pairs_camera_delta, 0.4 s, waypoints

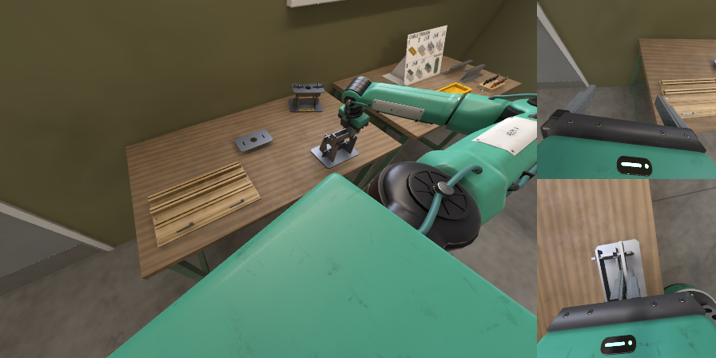R 350 -198 764, 30 41 86, 49 71 -51, 4. L -598 135 314, -26 -22 94, 95 -21 22, 110. Base. Head -41 54. Camera 633, 0 -59 -81

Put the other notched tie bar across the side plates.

R: position x=+1 y=+5 z=+3 grip=-4 | L: position x=+0 y=+0 z=+0 rotation rx=+0.0 ry=+0.0 rz=+0.0 | base forward=+0 left=+0 turn_left=+0.0
